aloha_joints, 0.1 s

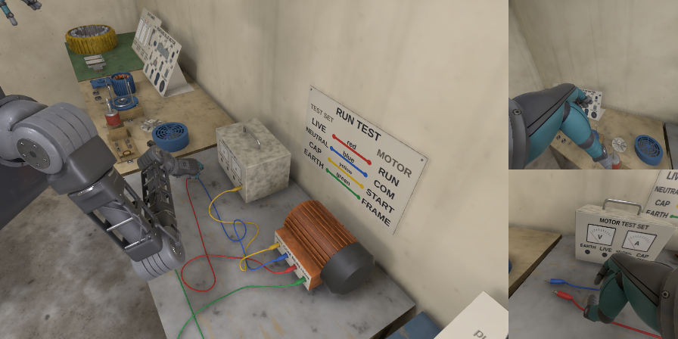R joints -5 26 -27 112 -18 -73 102, 486 -230 54, 36 23 -90, 55 -83 1, 12, tips 17 28 107, 17 66 108, 7 44 74, -10 40 66. L joints 53 46 -5 104 67 -90 33, 573 317 561, 20 -47 -86, -98 -2 -22, 96, tips 15 12 123, 21 -106 124, 4 -106 125, -13 -107 122. Torso joints 449. Base. Camera -310 -702 840, 73 20 -65, 26 -96 0
[0.925, 0.811, -0.085, 1.817, 1.177, -1.578, 0.582, 1.00, 0.015, 0.012, 0.123, 0.021, -0.106, 0.124, 0.004, -0.106, 0.125, -0.013, -0.107, 0.122, -0.079, 0.450, -0.469, 1.948, -0.321, -1.276, 1.781, 0.12, 0.017, 0.028, 0.107, 0.017, 0.066, 0.108, 0.007, 0.044, 0.074, -0.010, 0.040, 0.066, 0.449, 0.000, 0.000, 0.000]

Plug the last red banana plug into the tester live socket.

[0.927, 0.811, -0.086, 1.814, 1.177, -1.578, 0.580, 1.00, 0.015, 0.012, 0.123, 0.021, -0.106, 0.124, 0.004, -0.106, 0.125, -0.013, -0.107, 0.122, -0.033, 0.408, -0.485, 1.884, -0.335, -1.265, 1.783, 0.12, 0.017, 0.028, 0.107, 0.017, 0.067, 0.108, 0.007, 0.044, 0.074, -0.010, 0.040, 0.066, 0.449, 0.000, 0.000, 0.000]
